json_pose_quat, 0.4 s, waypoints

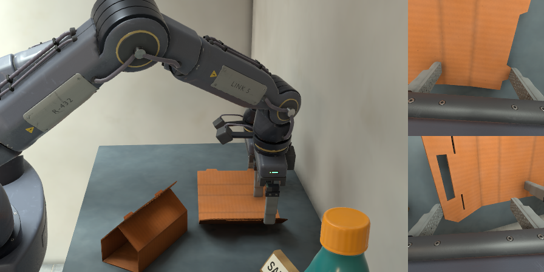R 597 -130 79, 6 24 -97, 25 94 25, 110. L 653 70 22, 3 11 -99, 24 96 12, 110. Base. Camera 209 -1032 581, 26 90 -36, 96 -28 0
{"right": {"position": [0.597, -0.130, 0.079], "rotation": [0.017, 0.128, 0.984, 0.126], "gripper": 0.110}, "left": {"position": [0.653, 0.070, 0.022], "rotation": [0.010, 0.122, 0.991, 0.058], "gripper": 0.110}, "base": [0.000, 0.000, 0.000]}

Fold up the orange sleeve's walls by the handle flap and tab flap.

{"right": {"position": [0.603, -0.105, 0.122], "rotation": [0.024, 0.126, 0.977, 0.173], "gripper": 0.042}, "left": {"position": [0.651, 0.066, 0.017], "rotation": [0.008, 0.124, 0.991, 0.058]}}
